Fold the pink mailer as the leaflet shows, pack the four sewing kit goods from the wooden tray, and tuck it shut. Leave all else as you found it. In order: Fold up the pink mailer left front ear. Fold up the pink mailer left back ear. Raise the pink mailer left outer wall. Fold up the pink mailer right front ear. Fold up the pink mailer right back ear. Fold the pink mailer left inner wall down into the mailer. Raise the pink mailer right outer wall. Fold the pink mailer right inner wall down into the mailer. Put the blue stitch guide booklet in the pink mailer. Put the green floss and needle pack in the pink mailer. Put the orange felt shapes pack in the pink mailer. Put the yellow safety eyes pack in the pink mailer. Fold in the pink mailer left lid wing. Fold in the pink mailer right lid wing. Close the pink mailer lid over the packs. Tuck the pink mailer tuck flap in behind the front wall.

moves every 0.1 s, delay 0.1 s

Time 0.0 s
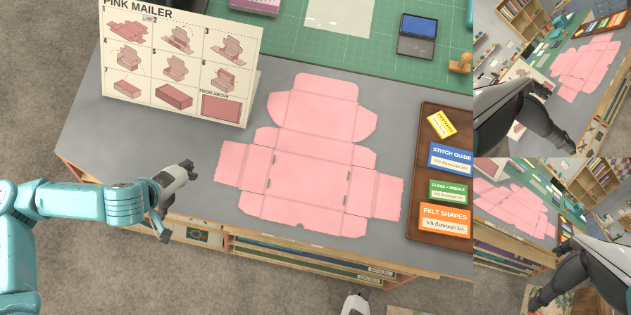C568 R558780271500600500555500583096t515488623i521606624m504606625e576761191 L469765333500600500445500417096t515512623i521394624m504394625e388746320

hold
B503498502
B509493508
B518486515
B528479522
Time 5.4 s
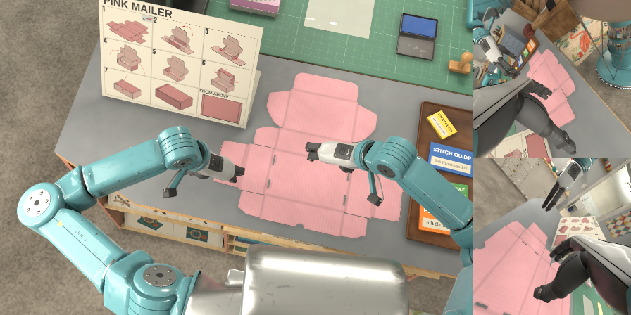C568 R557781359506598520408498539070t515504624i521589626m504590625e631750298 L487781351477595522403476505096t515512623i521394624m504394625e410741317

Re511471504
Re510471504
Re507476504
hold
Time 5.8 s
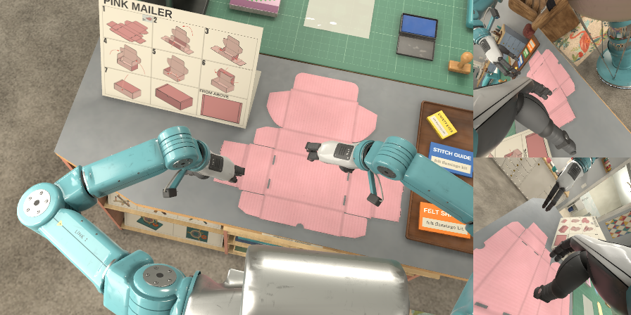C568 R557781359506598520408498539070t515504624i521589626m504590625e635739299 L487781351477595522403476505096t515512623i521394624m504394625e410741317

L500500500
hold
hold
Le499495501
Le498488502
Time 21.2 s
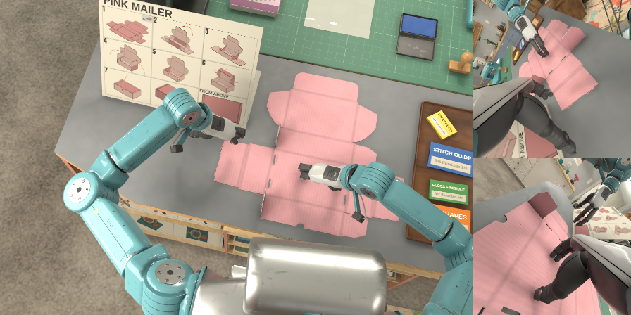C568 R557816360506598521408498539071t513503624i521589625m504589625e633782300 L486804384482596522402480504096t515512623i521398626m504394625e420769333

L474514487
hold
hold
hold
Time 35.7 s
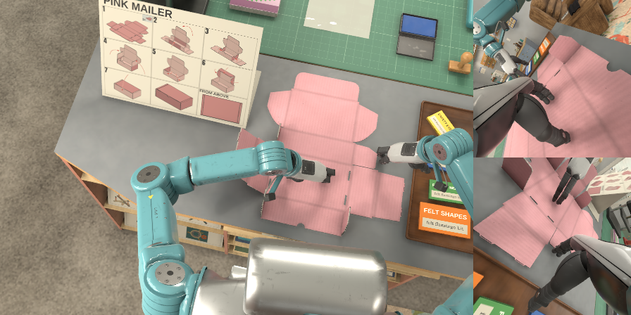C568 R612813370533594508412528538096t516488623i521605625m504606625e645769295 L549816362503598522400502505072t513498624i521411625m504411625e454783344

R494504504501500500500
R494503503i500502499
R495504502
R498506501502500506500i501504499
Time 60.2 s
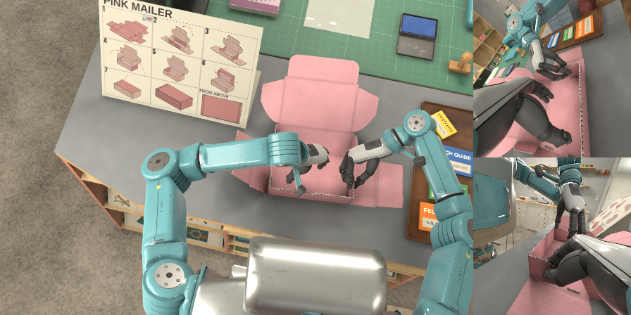C568 R576810356479581446403486517000t516538624i523551626m504550625e624774312 L545800360488599490419484444078t515499624i521407625m504407625e463775350

Ri496483492
hold
hold
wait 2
L499500499
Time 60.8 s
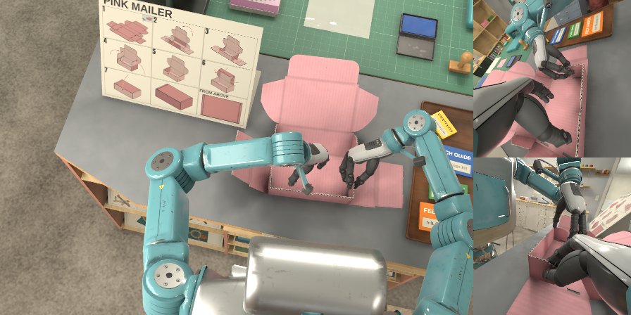C568 R576810356479581446403486517000t516538624i523550626m504550625e624774312 L546800359488598487422482440078t515499624i521407625m504407625e464775350

hold
hold
hold
L502500499496492502500t500493500i500507500m500506500
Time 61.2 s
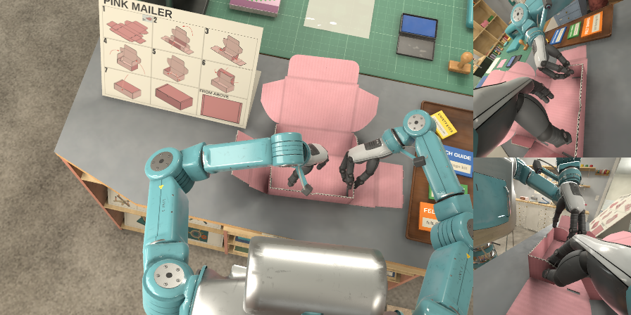C568 R576810356479581446403486517000t516538624i523550626m504550625e624774312 L545800359488598487422483440078t515499624i521407625m504407625e464775350

L503500498493485503500m500511500
L503500497492482503500t500493500i500507500m500511500
L502501497492482503500t500494500i500506500m500505500
L503501497492483503500t500499500i500502500m499500500e510496502
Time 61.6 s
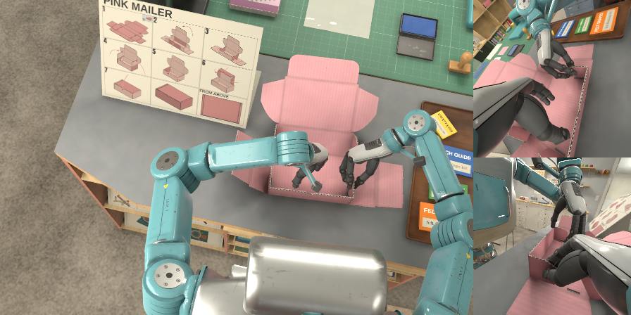C568 R576810356479581446403486517000t516538624i523550626m504550625e624774312 L546800358488597477434475430063t515493624i521414625m504416625e468775350

L503500496492483503500t500493500i500505500m500502500e506488505
L502500497492482503500t500498500i500502500m500501500e503482507
Ri496482491 L502500497492482503500t500496500i500503500m500502500e503484506
L502500497492482503500t500500501i500500501m500501500e503485505
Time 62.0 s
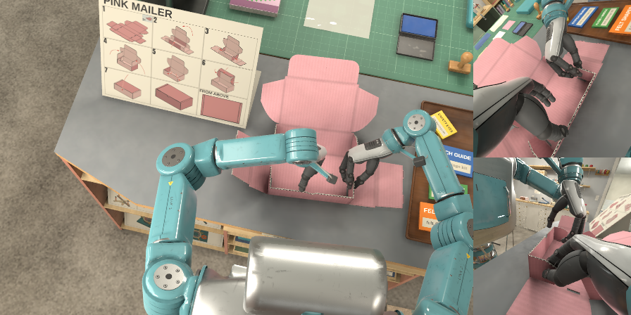C568 R576810356479581446403486517000t516538624i523550626m504550625e624774312 L547800355492592463455463419054t515488624i521419625m504419625e471770352

L502500497492482503500m499500500e504488503
L502501497492483503500t500501500i500499500m500499500e503488503
L502506497492484503500e502493502
L501523498494488502500e499506498
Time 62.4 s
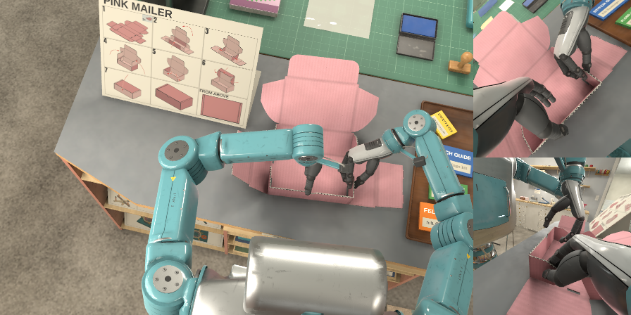C568 R576810356479581446403486517000t515538624i521550625m504550625e624774312 L548800353500586450481451415054t515488625i521419626m504419625e473764354

L500539500497493501500
L500533502
L500517504
L501509503
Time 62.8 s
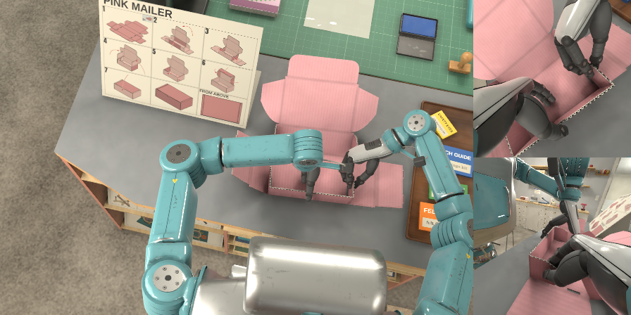C568 R576810356479581446403486517000t515538624i521550625m504550625e624774312 L549811353503584446490447416055t515488624i521418625m504418625e472769352

L500509502t499498500
L499510500t499497500
L499512500t498495500
L499512499t498494500
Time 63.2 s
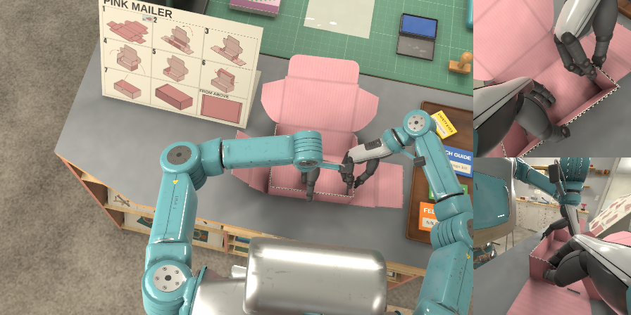C568 R576810356479581446403486517000t515538624i521550625m504550625e624774312 L549813354504585448490448415056t517492624i521421625m504422624e472770352

Lt497492500i501495501m501494502
Lt497491500i501493501m501492502
Lt497490500m501491502
Lt497489500i501491502m501490503
Re504496500 Lm501489503
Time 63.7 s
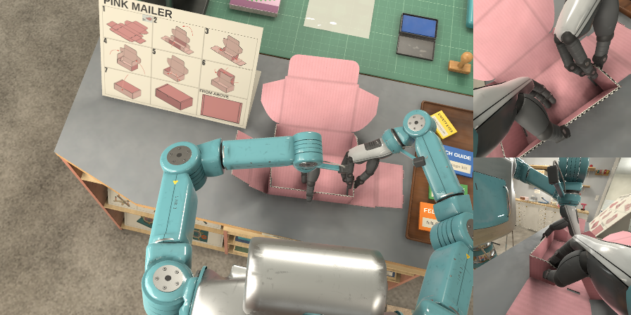C568 R576810356479581446403486517000t515538624i521550625m504550625e624774312 L549813355504586449490449414054t516492624i521423625m504424624e472770352

Re507491501 Lt496488500i501490501m501488503
Re508488501 Li501489500m501488502
Re507487501 Lt496488499m501488502
Re506487501 Li502488500m501487502
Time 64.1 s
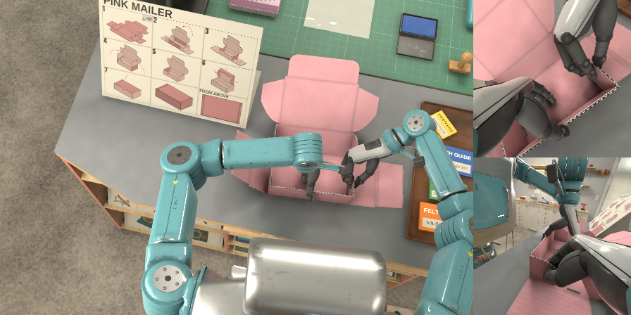C568 R576810356479581446403486517000t514538624i521550625m504550625e626771313 L549813354504586449490450414053t516490625i521422625m504422625e472770352

Re505489501 Lm501487502
Lt496489499i502488500m501487502
Lm501486502
Li502487500
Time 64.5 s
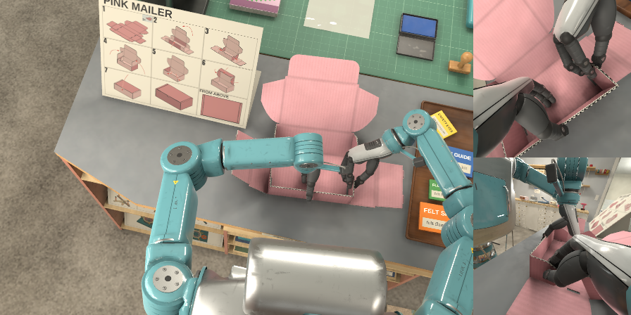C568 R576810356479581446403486517000t514538624i521550625m504550625e627766313 L549813354504586449490450414052t516488624i521421625m504421625e472770352

Lm501485502
hold
Rt500518494i499484493m500492496 Li502487500m501485502
Rt500508497i499493497m500497498 Li502486500
Rt500500499i501500500m501500500 Lt496491499m501484502
Rt500499500i501501500m500501500
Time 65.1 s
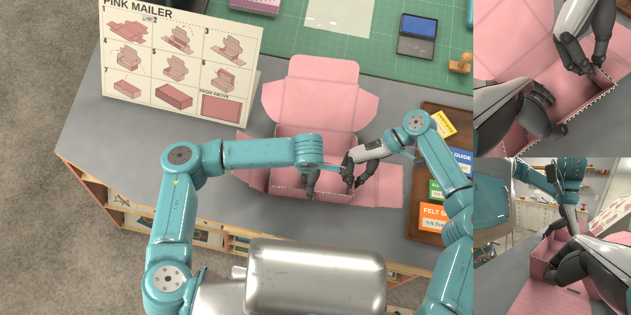C568 R576810356479581446403486517000t514537624i519550625m504550625e627766313 L549813354503586449490450414052t515487624i521420625m504420625e473770352

Rt500499500i501502500m500502500 Li502485500
Rt501499500i500502500m500503500 Lm501483502
Rt501497500i501504500m501504500 Lt496494500i503485500
Rt501490500i500514500m500512500 Li503485500
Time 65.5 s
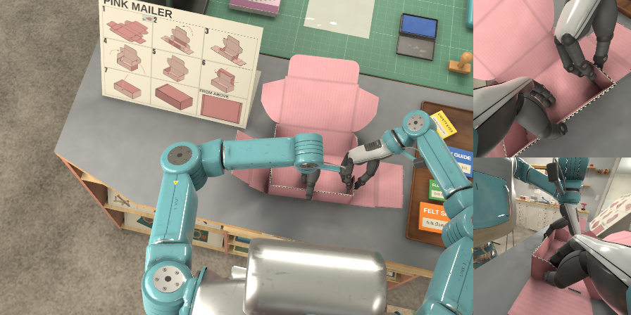C568 R576810355479582446402486517003t514535624i520553625m504552625e627766313 L549812354504586449491449414050t515484624i521420625m504420625e473770352

Rt501487500i500515500m500515500 Lt496496500m501483502
Rt500491500i500513500m500513500 Lt496496500i503484500
Rt500497500 Lt496497500m501482502
Rm500503500
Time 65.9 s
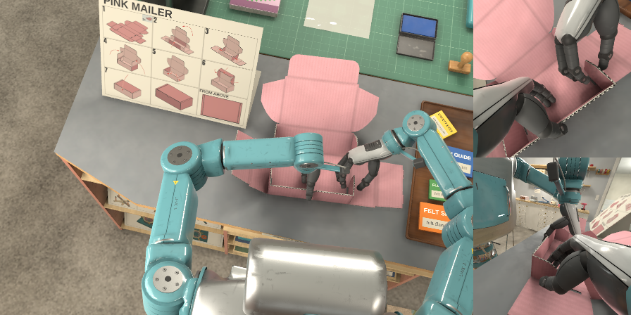C568 R576810355479582446402486517029t515523624i521568625m504567625e627767313 L549812354504586449491449414050t515485625i521420625m504420625e473770352

Lt496497500
Lt496498500m501482502
Li503483499
R501493504499499500500 Lt496498499m501481502
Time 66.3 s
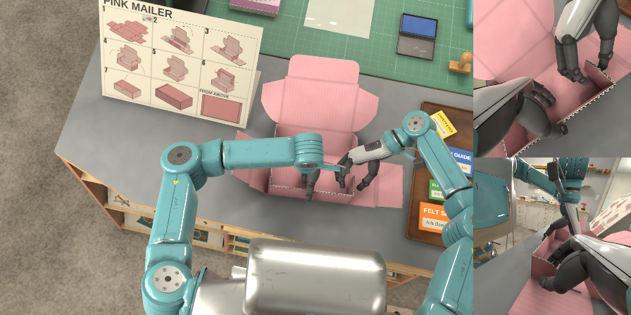C568 R576810355479582446402486517030t515524624i521570625m504569625e627767313 L549812354504586449491449414052t515486625i521420626m504420625e473770352

R501483506499498500500
R501476507
R502475507499499500500 Lt496498499
R503479507497504501500 Li503482499
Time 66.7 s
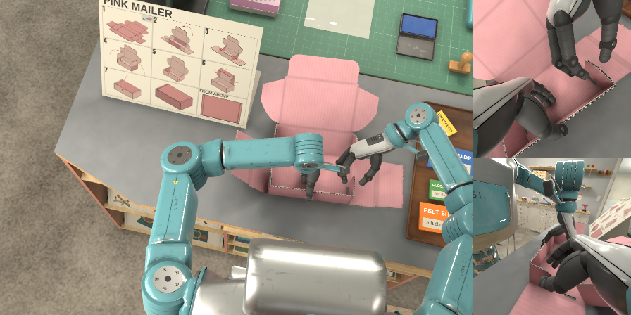C568 R577801357480581445402486515030t515524624i521570625m504569625e626763315 L549812354503586449491450414052t515487624i521420626m504420625e473770352

R505486506493511502500 Lm501480502
R506492505491516503500
R506495505491517503500e517501488 Lt497499500
R506497505492517503500e517500487
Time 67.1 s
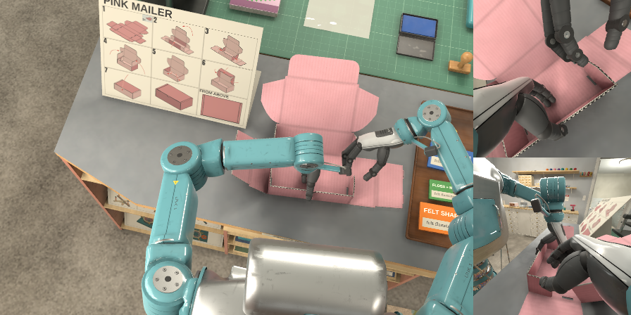C568 R578796358469575442406486532030t515524624i521570625m504569625e629762313 L549812354503586449491450414052t515487624i521420626m504420625e473770352

R506497504492517503500
R506497503491517503500 Li504481498m500479501
R506497504491517503500
R506497504491516503500
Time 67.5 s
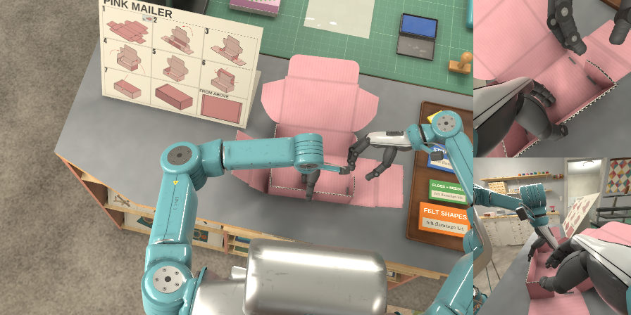C568 R580793359450566444420488559030t515524624i521570625m504569625e638763305 L549812354504586449490450414054t515488624i522419625m504420625e473770352

R506497503491516503500 Li503482499
R506497503492517503500
R506497504492517503500
R505497505492517503500
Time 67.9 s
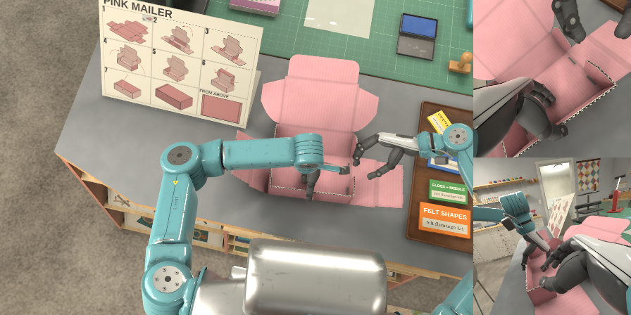C568 R581791360436558450434493575030t515524624i521570625m504569625e643764299 L549812354504586449490450414054t515488624i522418625m504419625e472770352

R503498506492517504500e514498482 Lm501478501
R502500507493517505500e513498483 Li502482499
R501501509494517506500
R499502511494517506500 Lt498498500
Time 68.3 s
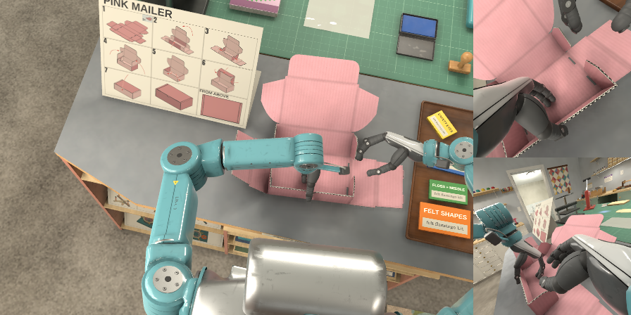C568 R582790362422549462455498589030t515524624i521570625m504569625e649763292 L549812354504586449490450414054t515488624i522418625m504419625e472770352

R497503513495517507500 Li502483500
R495504514496517507500e503511488
R495504514496518507500e502512488 Li501483500m501478501
R494505514496518508500e502509490
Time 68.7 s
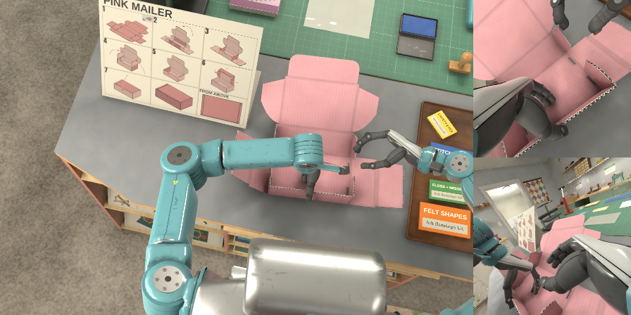C568 R579790368409537482482502598030t515524624i521570625m504569625e651767286 L549812354504586449490450414055t515488624i521419626m504418625e472770352

R494505514497517508500 Lt498497500
R494505514497517507500
R494504514496517507500
R494504514496517508500
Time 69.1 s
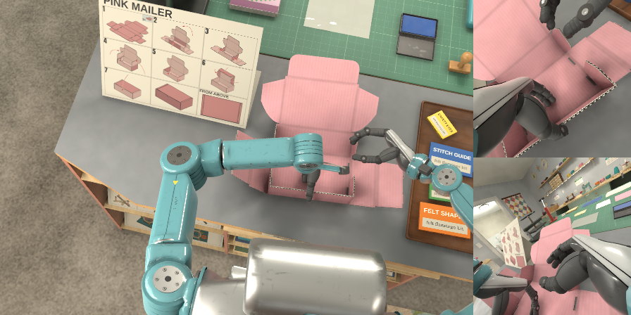C568 R576791374404527504506506600030t515524624i521570625m504569625e652769284 L549812354504586449490450414055t515488624i521419626m504418625e472770352

R493505514497517508500
R493505514497517507500 Li502483498m501480501
R493503514496517507500
R493503514496518508500
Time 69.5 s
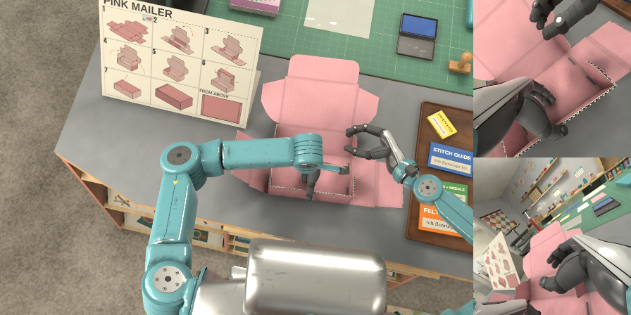C568 R574792379405518524526511596030t515524624i521570625m504569625e652767285 L549812354504586449490450414055t515488624i521419626m504418625e472770352

R493504514496518507500
R496505511497512505500
R499503507499505502500
Lm501480502
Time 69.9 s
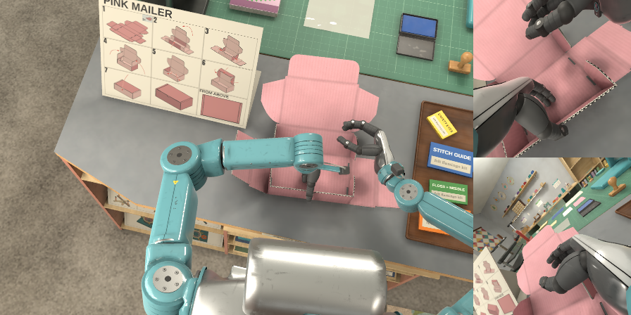C568 R571792384410511543544519588030t515524624i521570625m504569625e649763292 L549812354504586449490450414055t515488624i521418625m504418625e472770352

Lt499497500
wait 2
Li501484499
R501503502
hold
Lm501481502
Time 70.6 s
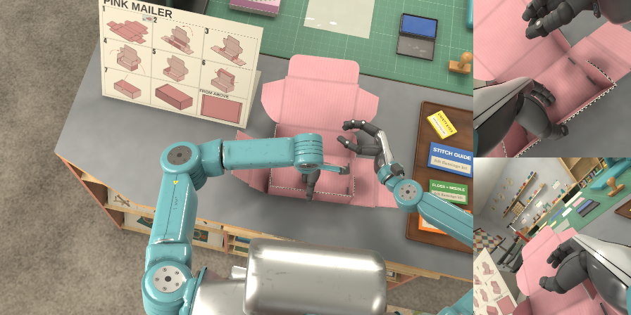C568 R571792384410511543544518588030t515524624i521570625m504569625e649763292 L549812354504586449490450414055t515488625i521418625m504418625e472770352

hold
hold
R501517500
R501530497 Li501485499
R500525492500499500500
